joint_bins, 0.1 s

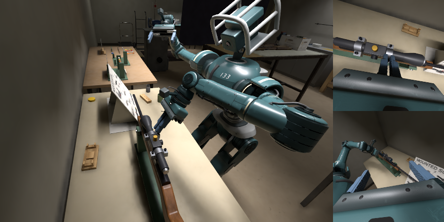R joints 75 84 -24 121 -47 65 -4, 343 -219 472, 46 81 -36, 85 -52 -8, 110. L joints 115 52 -100 124 -105 79 75, 472 186 246, 56 1 -83, 1 -100 0, 7. Torso joints 333. Base. Camera 622 625 629, -31 -77 -55, -94 33 7

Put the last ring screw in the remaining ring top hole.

128 128 128 128 128 128 128 255 127 128 127 128 126 127 129 0 128 128 128 128
